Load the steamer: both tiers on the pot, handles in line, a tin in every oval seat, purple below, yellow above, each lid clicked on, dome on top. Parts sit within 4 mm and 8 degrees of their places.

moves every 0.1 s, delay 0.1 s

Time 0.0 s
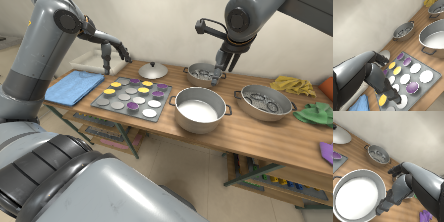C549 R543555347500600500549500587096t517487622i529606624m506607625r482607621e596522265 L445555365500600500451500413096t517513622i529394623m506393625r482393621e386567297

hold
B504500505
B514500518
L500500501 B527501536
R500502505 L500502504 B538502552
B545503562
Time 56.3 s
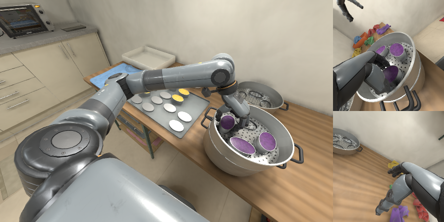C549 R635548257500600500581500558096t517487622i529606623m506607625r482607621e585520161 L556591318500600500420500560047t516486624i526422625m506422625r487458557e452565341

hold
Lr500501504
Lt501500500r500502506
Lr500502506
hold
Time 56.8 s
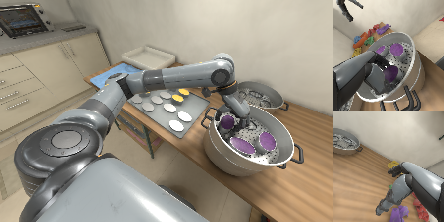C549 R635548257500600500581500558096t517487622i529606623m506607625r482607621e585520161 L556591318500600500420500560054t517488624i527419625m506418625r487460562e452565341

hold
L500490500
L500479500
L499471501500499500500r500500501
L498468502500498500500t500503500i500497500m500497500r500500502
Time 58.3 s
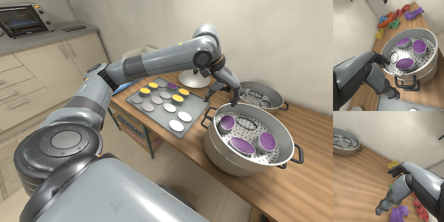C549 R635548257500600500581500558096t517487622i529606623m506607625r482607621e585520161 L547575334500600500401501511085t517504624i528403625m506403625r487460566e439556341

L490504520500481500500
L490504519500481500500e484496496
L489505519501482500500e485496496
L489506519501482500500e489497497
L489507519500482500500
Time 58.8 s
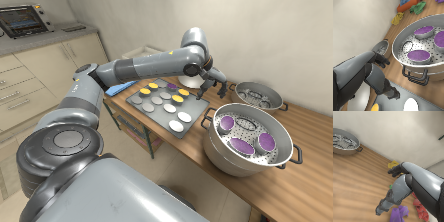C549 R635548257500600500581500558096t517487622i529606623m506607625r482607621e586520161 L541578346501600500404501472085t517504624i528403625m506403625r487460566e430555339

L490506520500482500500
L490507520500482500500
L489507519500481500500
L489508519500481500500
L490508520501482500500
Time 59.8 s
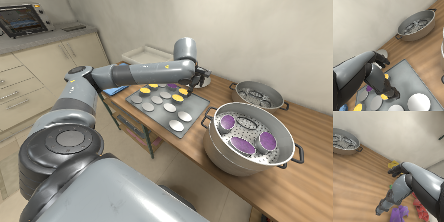C549 R635548257500600500581500558096t517487622i529606623m506607625r482607621e586520161 L529586368501600501444501417085t517504624i528403625m506403625r487460566e426557337

L490509519500482500500
L490509519500481500500
L490508519500482500500
L489508520501482501500
L489509520501482501500
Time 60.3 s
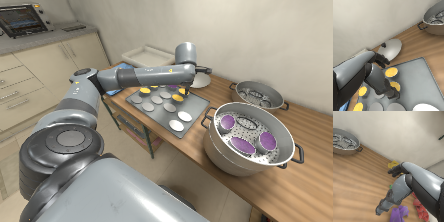C549 R635548257500600500581500558096t517487622i529606623m506607625r482607621e586520161 L524590378501600501473501404085t517504624i528403625m506403625r487460566e427559337

L490508519500482500500e508502502
L490508519500481500500e508501502
L490509520501481500500
L490509520501482500500
L490509519500482500500
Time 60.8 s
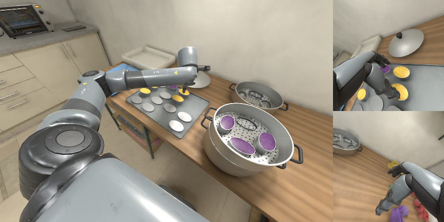C549 R634549257500600500581500558096t517487622i529606623m506607625r482607621e585520160 L518596388500600501508501400085t517504624i528403625m506403625r487460566e432561338

L489508519500482500500
L489508520500482500500
L490508520501482501500
L490509519501482501500
L490509519500481500500
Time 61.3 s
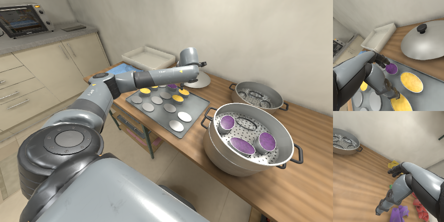C549 R635548257500600500581500558096t517487622i529606623m506607625r482607621e585520160 L513601399499600501541501409085t517504624i528403625m506402625r487460566e439564340

L489508520500481500500e515500502
L490508520501482500500
L490508519501483500500
L491508517500484500500
L493505513500487500500
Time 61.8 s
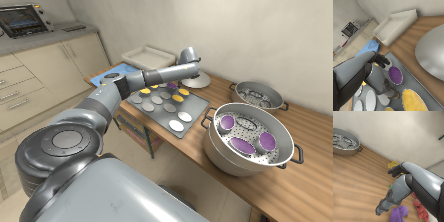C549 R635548257500600500581500558096t517487622i529606623m506607625r482607621e585520160 L506606411499600501572501430085t517504624i528403625m506402625r487460566e450565341

L495504509501491500500
hold
L499500501
L500500500500500500500
L500500500
hold
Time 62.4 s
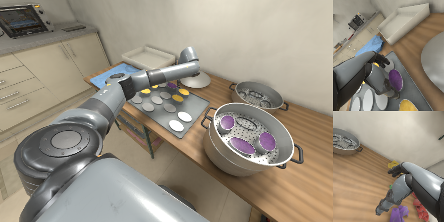C549 R635548257500600500581500558096t517487622i529606623m506607625r482607621e585520161 L505607413499600501577502436085t517504624i528403625m506402625r487460566e453565341

L500501500
L499507501500500501500
L499514502
L499518501
L499518500
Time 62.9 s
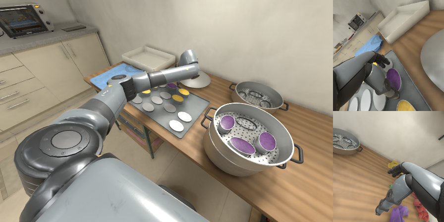C549 R635548257500600500581500558096t517487622i529606623m506607625r482607621e585520160 L505612413498600501577502436085t517504624i528403625m506402625r487460566e453567340

L500516500
L500513500
L500508500
hold
hold
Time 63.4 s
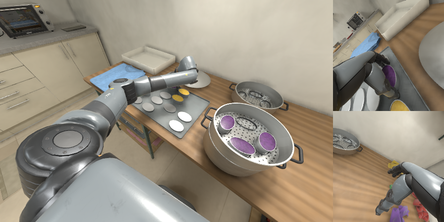C549 R635548257500600500581500558096t517487622i529606623m506607625r482607621e585520160 L505618413498600501577502436085t517504624i528403625m506402625r487460566e454569339

Lt500498500i500502500m500502500
Lt500492500i499507500m500508500
Lt500489500i499511500m500511500
Lt500492500i499511500m500511500
Lt500501500i500498500m500499500
Lt500495500i500498500m500500499r500500499
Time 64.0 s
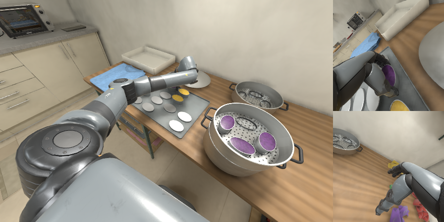C549 R635548257500600500581500558096t517487622i529606623m506607625r482607621e585520160 L505618413498600501577502436071t517498624i527411625m506411625r487460566e454569339

Lt500489501i500500501m500502499r500500497
Lt500487501i500504501m500505500
Lt500488500i499507500m500509499r500500497
Lr500500497
Lm500509499
Lt501488500r500500497
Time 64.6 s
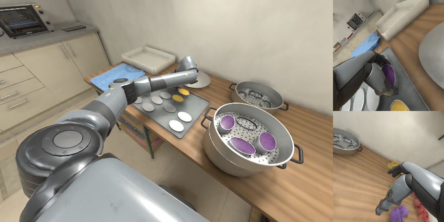C549 R635548257500600500581500558096t517487622i529606623m506607625r482607621e585520160 L505618413498600501577502436069t516496624i527411625m506410624r487460561e454569339

Lm500507500r500500497
L500498500
L500489500
L501479499r500499498e498489503
L505473496500504500500
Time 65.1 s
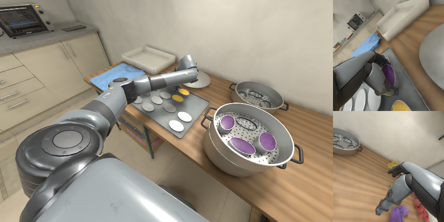C549 R635548257500600500581500558096t517487622i529606623m506607625r482607621e585520160 L505615413498600501577502436069t517496624i527411625m506410625r487460558e454569340

L509471492500508500500
L514475488500513500500r500498499
L518482486500517500500
L520487485500518500500
L521490485500518500500
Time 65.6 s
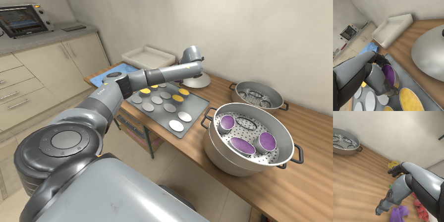C549 R635548257500600500581500558096t517487622i529606623m506607625r482607621e585520160 L513602407498600502559503419069t517496624i527411625m506410625r486457556e449564341

L520490485500518500500
L520491484499519500500e494494501
L520491484499519500500e494492501
L519490484500518500500e494495500
L520490484500518500500
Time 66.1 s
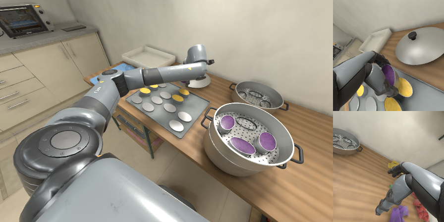C549 R635548257500600500581500558096t517487622i529606623m506607625r482607621e585520160 L523597400499600502530502405069t517496624i527411625m506410625r486457556e447562341

L519490484500518500500
L519490483500519499500
L518490483499519499500
L517490483499518500500
L518490483500518500500
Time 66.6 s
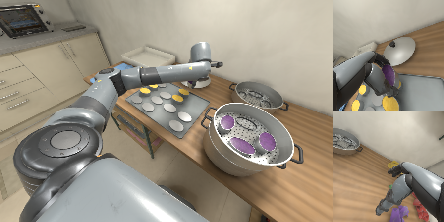C549 R635548257500600500581500558096t517487622i529606623m506607625r482607621e585520160 L535592390500600502492502400069t517496624i527411625m506410625r486457556e445560341

L518491482500518500500
L518490482500519500500
L517490482500519500500e499493501
L516491482499518500500
L516490481499518499500
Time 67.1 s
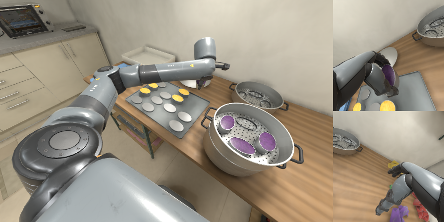C549 R635548257500600500581500558096t517487622i529606623m506607625r482607621e585520160 L544587380500600502458502409069t517496624i527411625m506410625r486457556e445558342

L516490481500518499500
L515490481500519500500
L515490481500519500500
L515490481500518500500
L515491480499518500500
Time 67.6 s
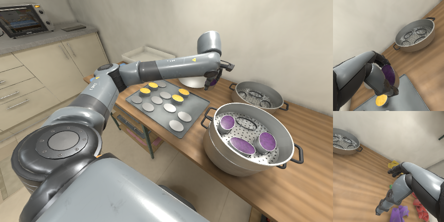C549 R635548257500600500581500558096t517487622i529606623m506607625r482607621e585520160 L552582371501600502432502427069t517496624i527411625m506410625r486457556e446557342

L515490480499518500500
L514490480500518500500
L514490480500519499500
L514491479499519500500
L513492479499518500500
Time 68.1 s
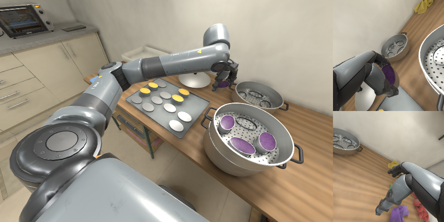C549 R635548257500600500581500558096t517487622i529606623m506607625r482607621e585520160 L561577358501600501409501458069t517496624i527411625m506410625r486457556e451555342

L513493479500518500500e508496500
L513495478500519500500e510497500
L512495478500518500500e511497500
L512496478500518500500
L512497479500518500500
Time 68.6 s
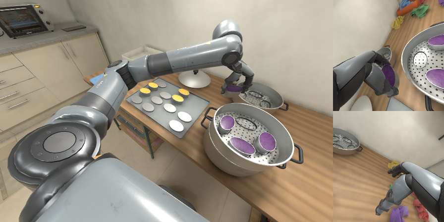C549 R635548257500600500581500558096t517487622i529606623m506607625r482607621e585520160 L568574347501600501400501492069t517496624i527411625m506410625r486457556e458554342

L512498478499519500500
L511498478499519500500
L511498477500518500500
L511499477500518500500
L511500477500518500500
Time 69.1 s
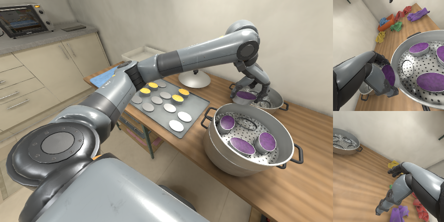C549 R635548257500600500581500558096t517487622i529606623m506607625r482607621e585520160 L574573334501600500404501527069t517496624i527411625m506410625r486457556e467554341

L511501478500518500500
L510501478499517500500
L509500479499516500500
L507500484500513499500
L505500489500509499500
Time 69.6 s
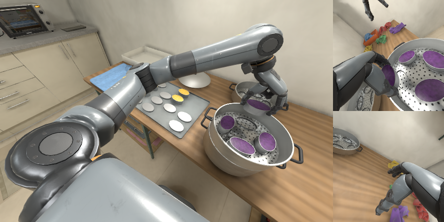C549 R634549257500600500581500558096t517487622i529606623m506607625r482607621e585520160 L580574323501600499417502555069t517496624i527411625m506410625r486457556e476555339

L502500494500505500500
hold
hold
L499508500500499500500
L498517499500498499500
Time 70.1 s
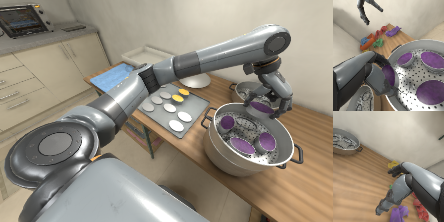C549 R635548257500600500581500558096t517487622i529606623m506607625r482607621e585520160 L580574322501600499419502559069t517496624i527411625m506410625r486457556e478555338

L498524499499498499500t502488500
L498527499499498499500e491512501
L498526500
L498520500
L499514500
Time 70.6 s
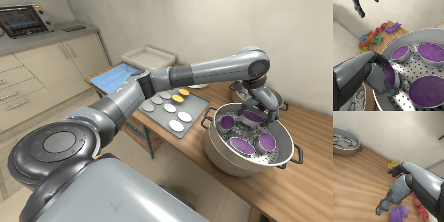C549 R634549257500600500581500558096t517487622i529606623m506607625r482607621e585520160 L579589321503600498417503556069t518496624i527411625m506410625r486457556e473562338

L500510500t500491500i500504500m500505500
L500505500t500497500i500501500m500502500
Lt500501500i500499500m500499500
Lt500501500i500499500m500499500
Lt500502500i500498500m500498500
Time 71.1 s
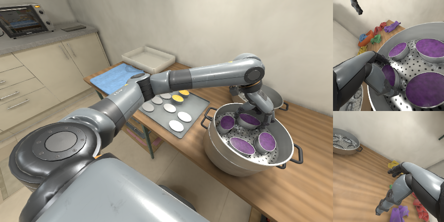C549 R635549257500600500581500558096t517487622i529606623m506607625r482607621e585520160 L579591321503600498418503556072t518498624i528410625m506409625r486457556e473563338

Lt500502500i500497500m500497500
L500500500t500506500i501494500m500494500r500501502
Lt500508500i501492500m500492500r500501505
Lr500503506
Lt499503500r500502506
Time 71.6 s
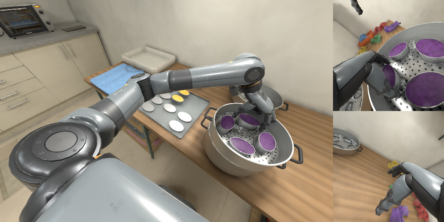C549 R635549257500600500581500558096t517487622i529606623m506607625r482607621e585520160 L579591321503600498417503556086t517505624i528402625m506402625r487458559e473563338

Lr500501505
Lr500500504
hold
hold
L500489500
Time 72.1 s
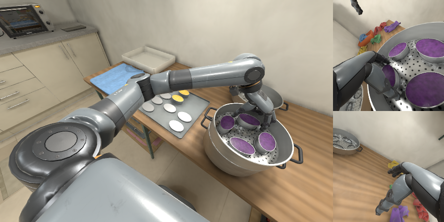C549 R635549257500600500581500558096t517487622i529606623m506607625r482607621e585520160 L579592321503600498418503556090t517506624i528400625m506400625r487460566e473563338

L499478500
L499469500501499500500
L498467502500498500500t500501500i500499500
L493473507500494500500
L488482512500489500500
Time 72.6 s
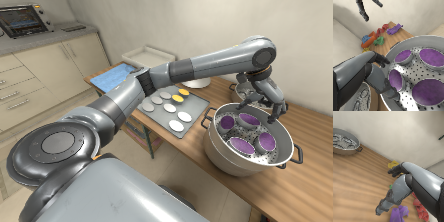C549 R634549257500600500581500558096t517487622i529606623m506607625r482607621e585520161 L579578322503600499416503554091t517507624i528400625m506400625r487460566e474558339

L484491517500485500500
L482497520500483500500
L481500521500482500500
L480501521500481501500e472497504
L480502521500481501500
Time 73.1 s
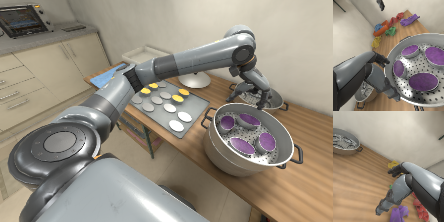C549 R635548257500600500581500558096t517487622i529606623m506607625r482607621e585520160 L568575333503600500403503523091t516507624i529399625m506400625r487460566e459556342

L481502521500482500500
L481503521500482500500
L480504521500481500500
L480505521500481500500
L481506521500482500500
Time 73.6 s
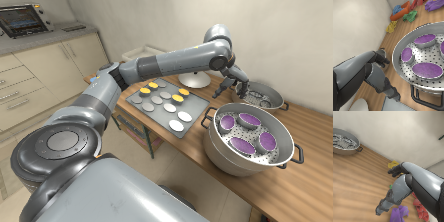C549 R635548257500600500581500558096t517487622i529606623m506607625r482607621e586520161 L558576345503600500401503487091t516507624i529399625m506400625r487460566e446556342

L481507521500482500500
L481507521500482500500
L481507521500482501500
L481508521500481501500
L481509522500481500500
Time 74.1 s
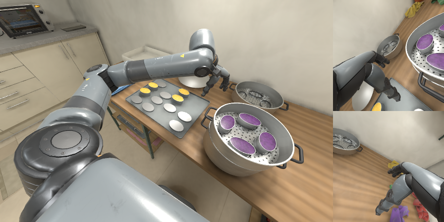C549 R635548257500600500581500558096t517487622i529606623m506607625r482607621e586520161 L548580356502600501410503457091t516507624i529399625m506400625r487460566e438557341

L481509522500482500500
L480509521500482500500
L480509521501481500500
L481509521501481501500e490499497
L481510521500482501500e493497498
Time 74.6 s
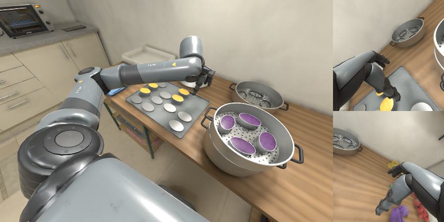C549 R635548257500600500581500558096t517487622i529606623m506607625r482607621e585520161 L536586368502600502433503426091t516507624i529399625m506400625r487460566e430558338

L481509521500482500500
L481510521500481500500
L481509521500481500500
L481510521500482500500
L481509521500482500500
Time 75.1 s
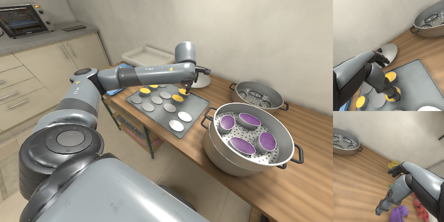C549 R635548257500600500581500558096t517487622i529606623m506607625r482607621e585520161 L526591380501600502463502407091t516507624i529399625m506400625r487460566e427559337

L481509521500481501500
L481509522500481501500
L481510521500482500500
L480510521500482500500
L480509521501482500500
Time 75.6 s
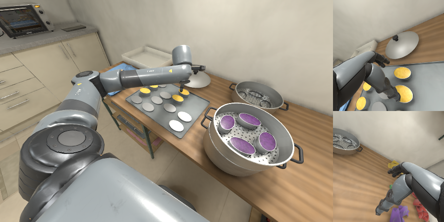C549 R634548257500600500581500558096t517487622i529606623m506607625r482607621e585520160 L516596391500600502494502400091t516507624i529399625m506400625r487460566e428561337

L481509521501481500500
L481510521500481501500e507502502
L481509521500482501500e507501502
L481509522500482500500e507501502
L481509521500481500500
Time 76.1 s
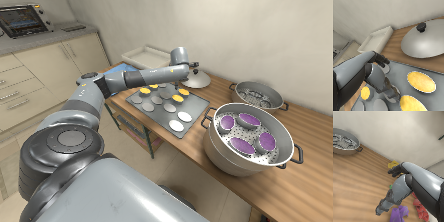C549 R634548257500600500581500558096t517487622i529606623m506607625r482607621e585520160 L505601402499600502529502404091t516507624i529399625m506400625r487460566e430563338

L481509521501481500500
L481509521501482500500
L481509521500482500500
L481509522500482500500
L481509521500482500500
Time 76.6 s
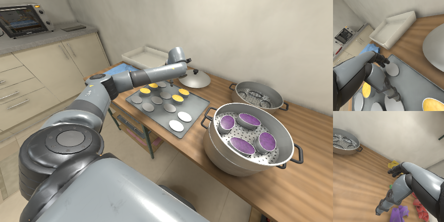C549 R635548257500600500581500558096t517487622i529606623m506607625r482607621e585520160 L494607415499600501563502422091t516507624i529399625m506400625r487460566e438565339

L482509521501482500500
L483508519501483500500
L486506515500487500500
L490504510500491500500
L495502505
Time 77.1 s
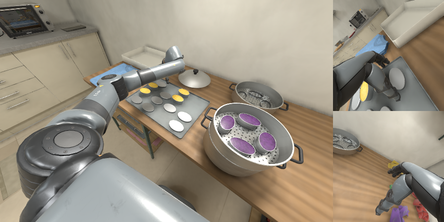C549 R635548257500600500581500558096t517487622i529606623m506607625r482607621e585520160 L486611424499600500582501442091t516507624i529399625m506400625r487460566e446566340

L499500502501499501500
L500500500
hold
L500501500
L500507501500499500500
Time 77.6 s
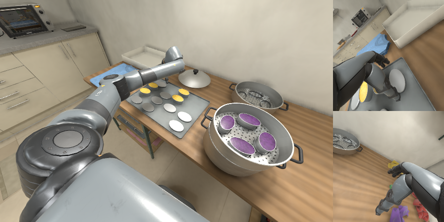C549 R635548257500600500581500558096t517487622i529606623m506607625r482607621e585520160 L485611424498600501582502443091t516507624i529399625m506400625r487460566e447566340

L501514502500498499500
L501518502
L500517501500499500500e503503499
L500515500
L500513500
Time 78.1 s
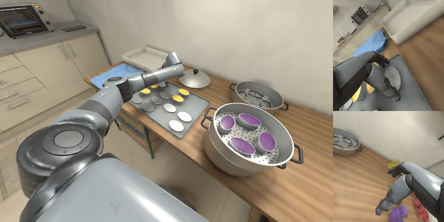C549 R634549257500600500581500558096t517487622i529606623m506607625r482607621e585520160 L485619425498600501584502445091t516507624i529399625m506400625r487460566e449568340

L500508500
hold
L500502500m500499500
hold
Lt501499500
hold
L500502500500500500500t500497500i500502500m500503500
